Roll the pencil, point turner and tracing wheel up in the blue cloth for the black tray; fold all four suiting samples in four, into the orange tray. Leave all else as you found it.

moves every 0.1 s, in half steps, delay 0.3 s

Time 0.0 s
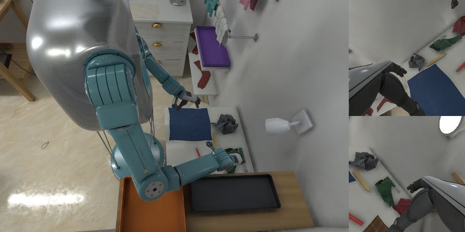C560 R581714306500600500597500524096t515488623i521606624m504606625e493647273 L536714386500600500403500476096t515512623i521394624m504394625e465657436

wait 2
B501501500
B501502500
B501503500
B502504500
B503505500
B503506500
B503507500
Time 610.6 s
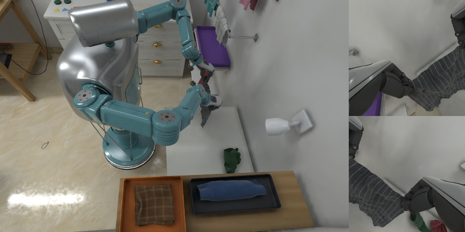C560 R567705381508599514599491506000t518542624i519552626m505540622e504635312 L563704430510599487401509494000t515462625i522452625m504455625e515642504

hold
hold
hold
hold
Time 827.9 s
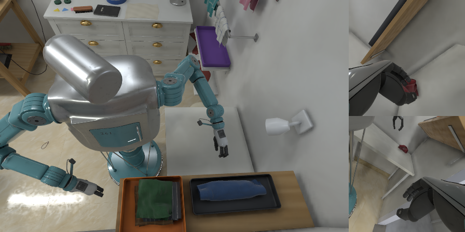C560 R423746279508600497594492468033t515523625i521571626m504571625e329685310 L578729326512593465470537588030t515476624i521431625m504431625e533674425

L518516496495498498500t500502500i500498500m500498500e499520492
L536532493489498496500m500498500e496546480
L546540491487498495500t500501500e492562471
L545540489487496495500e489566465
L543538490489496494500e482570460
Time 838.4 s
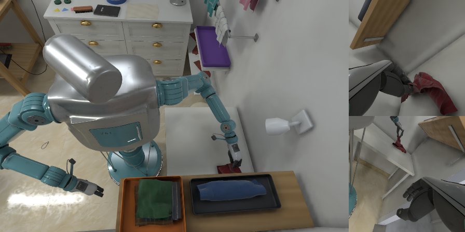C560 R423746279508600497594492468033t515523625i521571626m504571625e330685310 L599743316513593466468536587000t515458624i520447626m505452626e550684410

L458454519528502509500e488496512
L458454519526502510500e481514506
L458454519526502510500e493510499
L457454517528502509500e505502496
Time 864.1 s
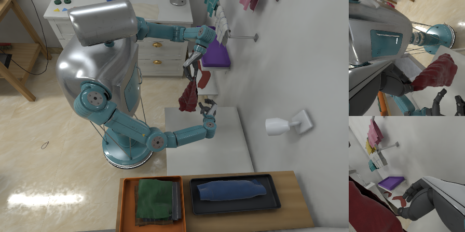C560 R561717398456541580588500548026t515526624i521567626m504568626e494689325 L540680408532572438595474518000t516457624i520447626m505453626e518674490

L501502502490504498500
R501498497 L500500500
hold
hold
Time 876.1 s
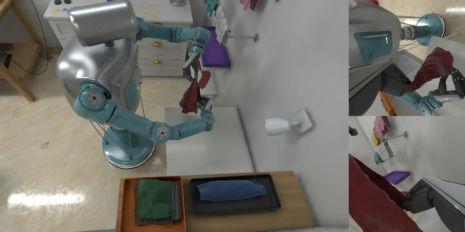C560 R556724409450545574583501556000t514541625i519551626m505548625e497687332 L542682407545557431587455519000t515457624i520447626m505452626e514678494

R510498489495508498500 L511512495497496469500
R510496489495508498500 L512512497496498467500
R512496488495506498500 L511512495496500467500
R512496488495506498500 L511512495497500469500
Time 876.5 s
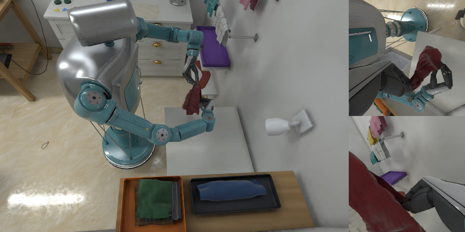C560 R558724406454548574586502552000t514541625i519551626m505548625e497686329 L545684406559544432574436522000t515457624i520447626m505452626e511680497

R510498489495506498500 L512512497497500469500
R510496489493506499500 L512514497494500467500
R512496488493506499500 L514514496494502467500
R513494490493506499500 L514514496494502467500
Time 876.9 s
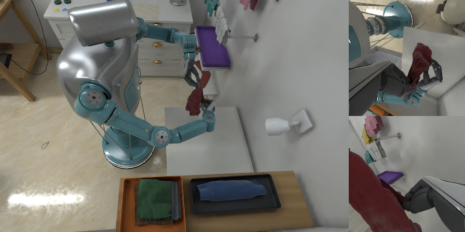C560 R561723404458552575588503548000t514541625i519551626m505548625e497685326 L548686405567527431556421523000t515457624i520447626m505452626e507683500

R515496489493506499500 L514514496494502467500
R514496487492506497500 L512512497494504467500
R514496487492504497500 L512512497495506469500
R513494490490504498500 L513512499495506469500
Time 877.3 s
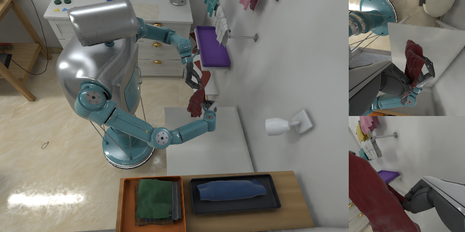C560 R564722402462556573590504543000t514541625i519551626m505548625e498683324 L551688404570508429536411526000t515457624i520447626m505452626e501687503

R514496492491504500500 L514514498495506469500
R513494490493504499500 L513512499497508469500
R512494488492504497500 L513510499497510469500
R510494489492506497500 L512508501497510469500
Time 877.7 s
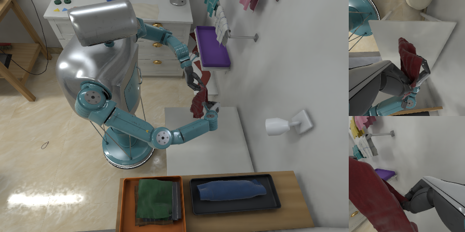C560 R567721399465562571592506540000t514541625i519551626m505548625e499680323 L554691403566487426514405529000t515457624i520447626m505452626e496690506

R509494490493504499500 L512508501497510469500e491492515
R509494490491504500500 L510506502500512470500e501478517
R508494488491502500500 L510504502500514471500e508470518
R508492488490502498500 L510504502500514471500e514464516
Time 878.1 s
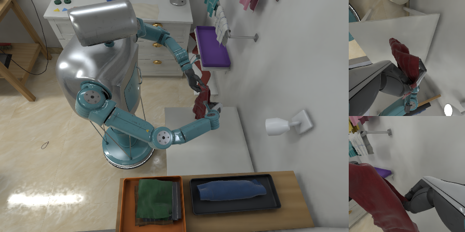C560 R570720397468566568593506537000t514541625i519551626m505548625e499678321 L556692403555472422494405530000t515457624i520447626m505452626e493690508

R508490488490502498500 L508504503502514471500e517460514
R506488489491502500500 L508502503505516472500
R505488487491500500500 L508502503506518473500
R505488487491500500500 L508502503507518475500
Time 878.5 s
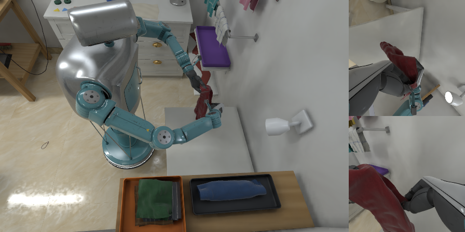C560 R571719394470570564593508535000t514541625i519551626m505548625e500674320 L557692403542463417479407530000t515457624i520447626m505452626e496683512

R505488487491502500500 L509502505508516474500
R505488487491502500500 L508500503510518474500
R505486487491502500500 L508500503511518475500e529448496
R506486489491500500500 L509500505514518476500
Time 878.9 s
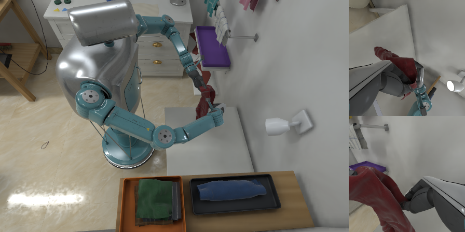C560 R572716391471574560594510533000t514541625i519551626m505548625e501670318 L558692404524461411465411530000t515457624i520447626m505452626e501672513

R504486489491500500500 L506500504514518476500
R504484489493500499500e504474494 L508498503514520476500e520464491
R503486488493502499500e503474492 L507500501514520478500
R503484488491502500500e502478495 L505498502517518479500
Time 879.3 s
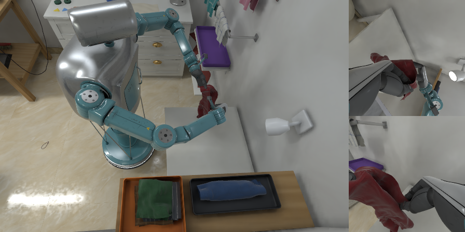C560 R573714389472578555594511532000t514541625i519551626m505548625e502667317 L559692405505467406453416527000t515457624i520447626m505452626e507662512

R502484490491502500500 L506496504519518479500
R502486490491500500500 L506496504520518480500
R502488490491500500500 L506496504520518480500
R502486490490502498500 L507496506521516482500e509470492
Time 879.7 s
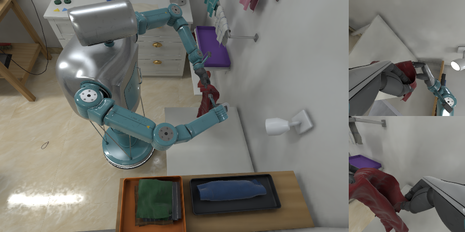C560 R574710386473582551594512530000t514541625i519551626m505548625e503662316 L559692405487479403444421525000t515457624i520447626m505452626e510654509

R500486491493502499500 L505496507519516483500
R500490496496502500500 L502498505512510488500
hold
L500500500
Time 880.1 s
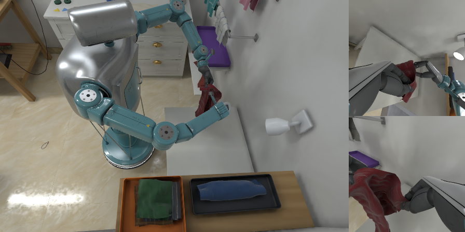C560 R574708384474585546595513529000t514541625i519551626m505548625e503659315 L560692406473495404437425521000t515457624i520448626m505452626e513647507

R498500501
hold
hold
hold
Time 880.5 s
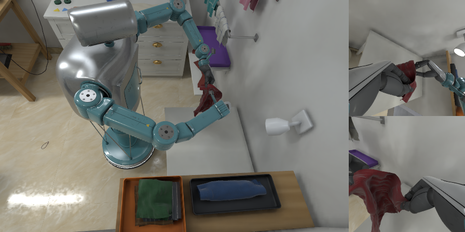C560 R574707384474585546595514528000t514541625i519551626m505548625e503658315 L560692407472498404435426520000t515457624i520448626m505452626e513646507

hold
hold
hold
hold
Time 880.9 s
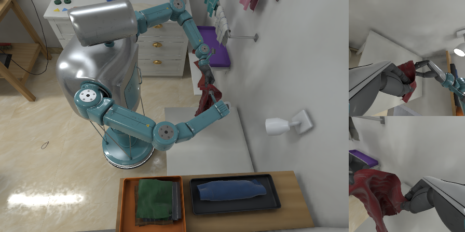C560 R574707384474585546595514528000t514541625i519551626m505548625e503658315 L560692407472498404435426521000t515457624i520448626m505452626e513646507

hold
hold
hold
hold
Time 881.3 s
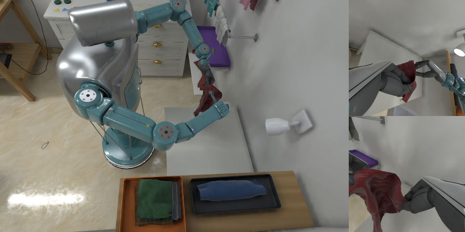C560 R574707384474585546595514528000t514541625i519551626m505548625e503658315 L560692407472498404435426521000t515457624i520448626m505452626e513646507

hold
hold
hold
hold
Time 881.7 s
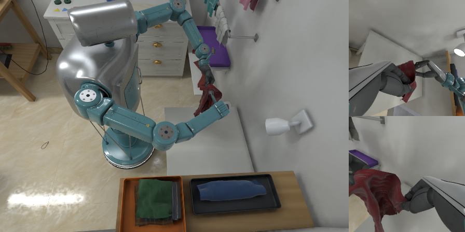C560 R574707384474585546595514528000t514541625i519551626m505548625e503658315 L560692407472498404435426521000t515457624i520448626m505452626e513646507

hold
hold
hold
hold
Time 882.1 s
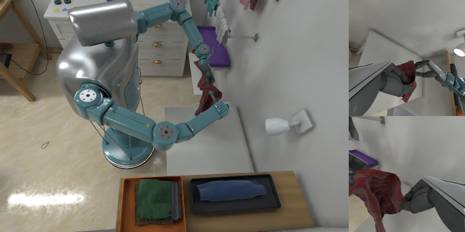C560 R574707384474585546595514528000t514541625i519551626m505548625e503658315 L560692407472498404435426521000t515457624i520448626m505452626e513646507

hold
hold
hold
hold
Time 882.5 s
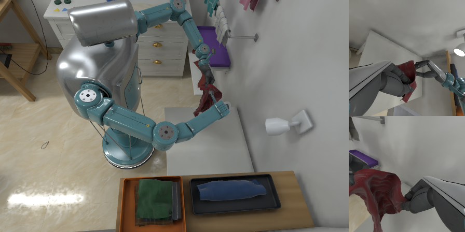C560 R574707384474585546595514528000t514541625i519551626m505548625e503658315 L560692407472498404435426521000t515457624i520448626m505452626e513646507

hold
hold
hold
hold
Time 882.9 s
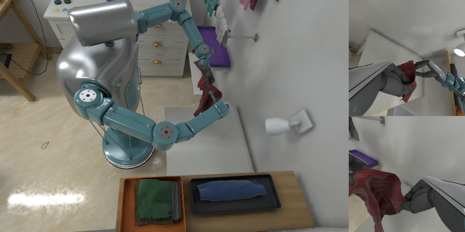C560 R574707384474585546595514528000t514541625i519551626m505548625e503658315 L560692407472498404435426521000t515457624i520448626m505452626e513646507

hold
hold
hold
hold
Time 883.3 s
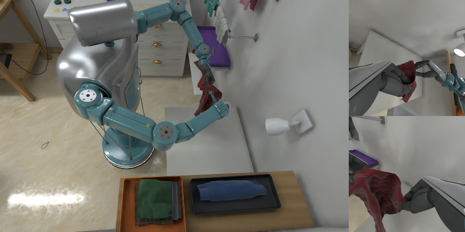C560 R574707384474585546595514528000t514541625i519551626m505548625e503658315 L560692407472498404435426521000t515457624i520448626m505452626e513646507

hold
hold
hold
hold
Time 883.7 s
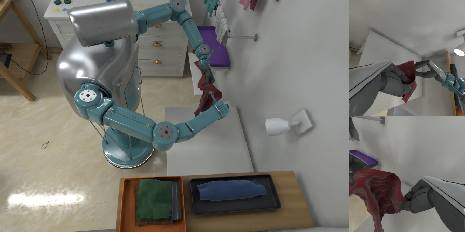C560 R574707384474585546595514528000t514541625i519551626m505548625e503658315 L560692407472498404435426521000t515457624i520448626m505452626e513646507

R498494496496500500500 L502498504510506493500
R499488494490502498500 L503496507518512486500
R499484492490502498500 L504494509523516483500e506464489
R496484491490504498500 L504496509525516482500
R496484491490504498500 L504496509525514482500
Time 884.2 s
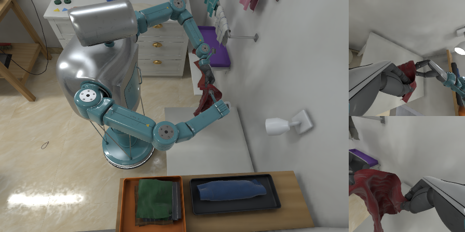C560 R574706383475587543595514527000t514541625i519551626m505548625e503656314 L560692407468505405433428519000t515457624i520448626m505452626e514643506

R496484491489502500500 L502494510525514482500e503466488
R494484492489502500500 L502494510526512484500e503470488
R493484494491502500500 L504494509526512484500e501470488
R493484494490502498500 L501494508526512484500e499464487
